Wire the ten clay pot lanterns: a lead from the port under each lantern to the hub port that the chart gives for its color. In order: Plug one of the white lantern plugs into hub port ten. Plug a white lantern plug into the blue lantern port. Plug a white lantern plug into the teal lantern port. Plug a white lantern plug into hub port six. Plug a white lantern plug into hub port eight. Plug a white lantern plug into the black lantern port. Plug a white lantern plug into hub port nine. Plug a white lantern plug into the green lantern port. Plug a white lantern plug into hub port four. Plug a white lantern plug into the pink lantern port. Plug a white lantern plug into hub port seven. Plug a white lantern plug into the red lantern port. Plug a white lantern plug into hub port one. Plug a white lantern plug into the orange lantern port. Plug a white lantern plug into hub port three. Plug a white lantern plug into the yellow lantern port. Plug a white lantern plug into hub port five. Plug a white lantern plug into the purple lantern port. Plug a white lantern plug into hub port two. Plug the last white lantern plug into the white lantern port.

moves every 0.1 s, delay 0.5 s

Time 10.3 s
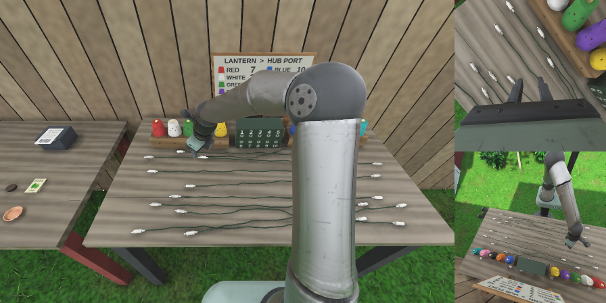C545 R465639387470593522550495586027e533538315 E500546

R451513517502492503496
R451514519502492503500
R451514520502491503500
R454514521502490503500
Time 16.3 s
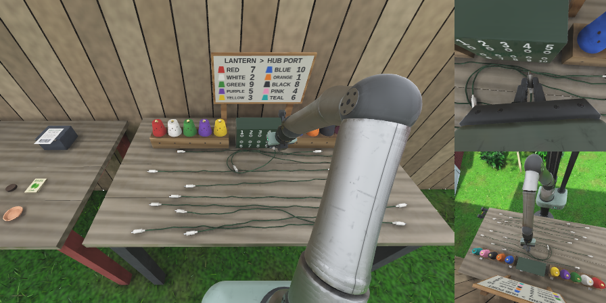C545 R561656411497587550600499507012e561542316 E500546

R500500500
hold
hold
hold
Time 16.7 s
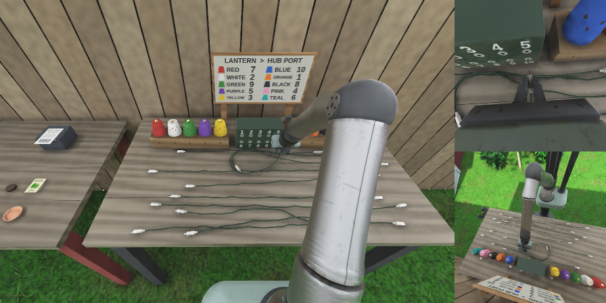C545 R563661413501587550600499500012e558546321 E500546

hold
hold
hold
hold
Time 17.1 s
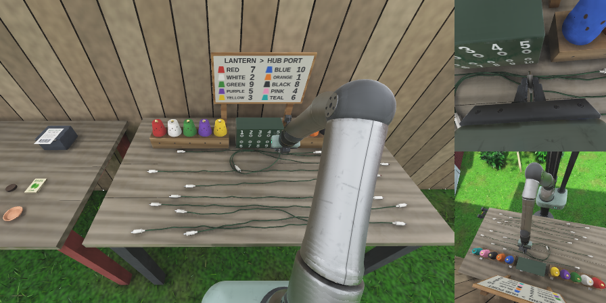C545 R563661413500587550600499500012e558546321 E500546

R499500506499501501500
R499500513
R499500515499500500500
R499500512
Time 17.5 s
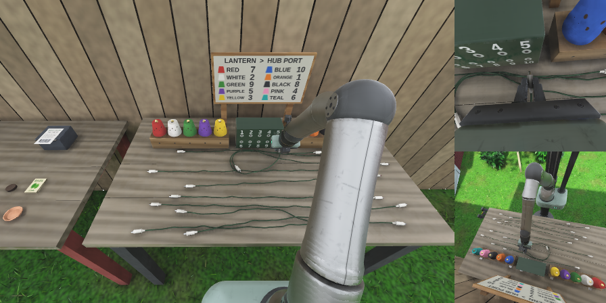C545 R563661413500587550600499500012e558546321 E500546

R500499510500500500500
R500500508
R500500507
R500500508
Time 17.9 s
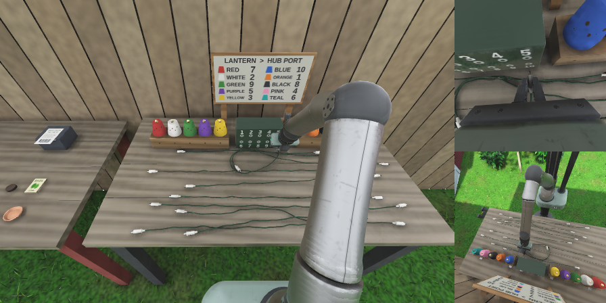C545 R562661418500588548600500500012e558548323 E500546

R500500510
R500500511
R500499511
hold
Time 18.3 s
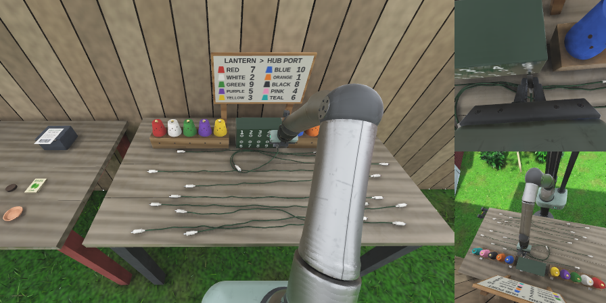C545 R562661421500588548600500499012e558550325 E500546

R500499504
R500499501
R500499499
R500499498
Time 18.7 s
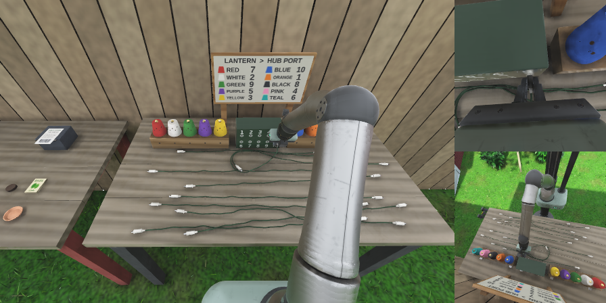C545 R562661423500589546600500499012e558551327 E500546

hold
R500499497
hold
hold
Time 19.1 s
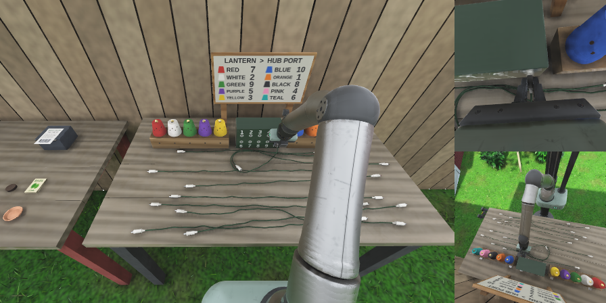C545 R562661422500588548600500499012e558551326 E500546

R500499497499500500511
hold
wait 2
R500496497
R501487490
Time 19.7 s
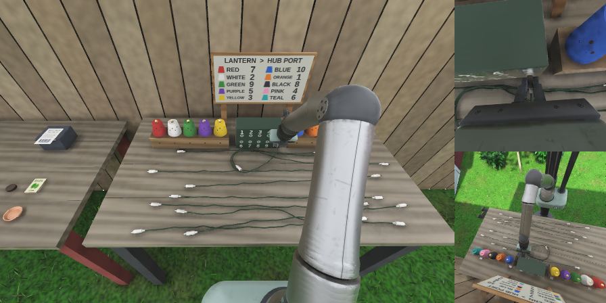C545 R562661422500587549600500499012e558550326 E500546

R506481487500504501500
R514481489498511501500
R520484494497515502500
R522487498497516502500
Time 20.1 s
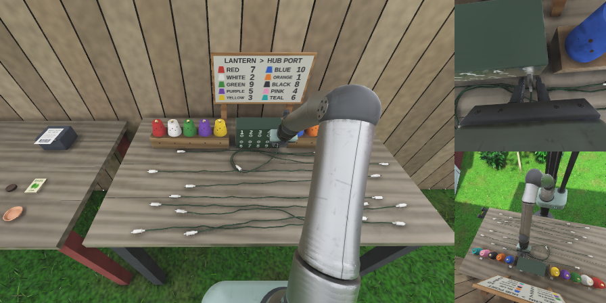C545 R562661421500588548600500499023e558549325 E500546

R525491500497517502500
R523493501498517502500
R524495500498517502500
R524496500498517503500
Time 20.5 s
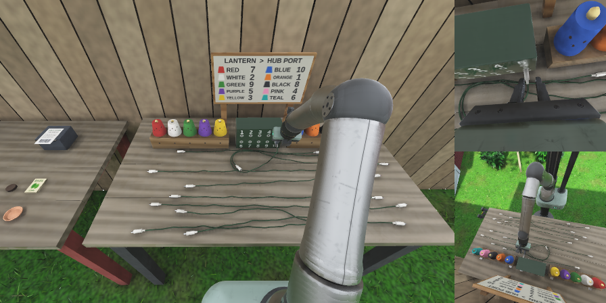C545 R568653417505589546599502486023e555544320 E500546

R524497500498517503500
R524498500498517503500
R523500501498518503497
R524501500499518503500
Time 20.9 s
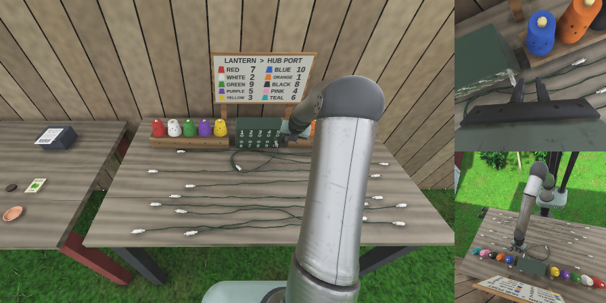C545 R578649417513591540592504461023e552544321 E500546

R523502500499517503500
R523504500499516503500
R523506500499517503500
R523507500500517503500
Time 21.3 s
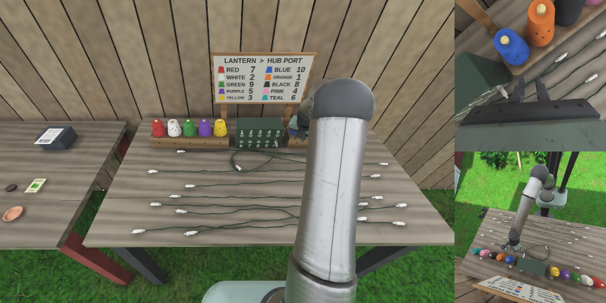C545 R588648417517592534580507440023e551547325 E500546

R523509500500517503500
R522511500500517503500
R521513500501517503500
R521514500501517503500
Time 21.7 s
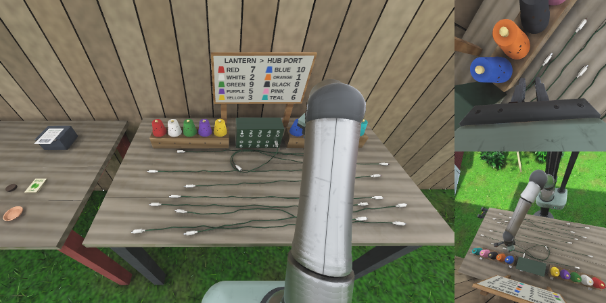C545 R598650417521594528561509422020e552552329 E500546

R517517500501515503500
R510519500501513502500
R504516500500509501500
hold
